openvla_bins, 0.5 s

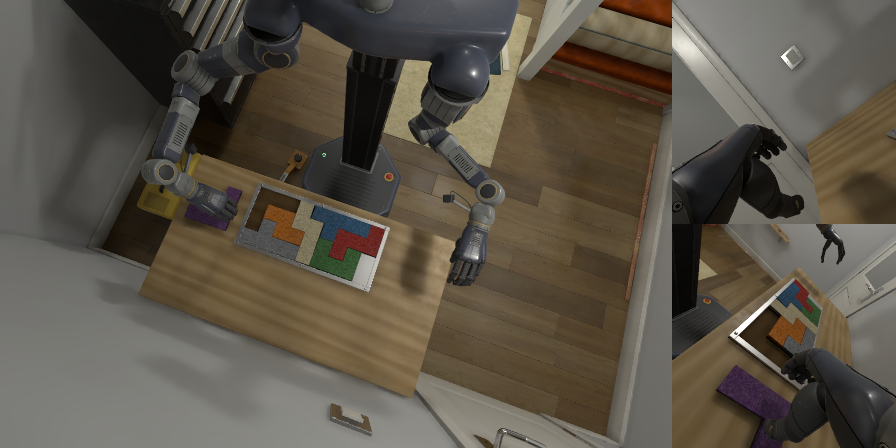R -368 -62 1088, -10 23 97, 94 34 2, 68, tips 15 5 124, 21 88 126, 4 88 125, -13 89 121, -28 91 109. L 337 131 980, -19 72 67, 27 -62 74, 68, tips 15 -6 124, 21 -88 126, 4 -88 125, -13 -89 121, -28 -91 108. Base. Camera 1956, 1 -20 -98

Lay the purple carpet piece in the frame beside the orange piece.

124 137 151 152 152 124 181 128 128 128 128 128 128 128 128 128 128 128 128 128 128 128 128 128 128 128 128 128 181 128 128 128 128 128 128 128 128 128 128 128 128 128 128 128 128 128 128
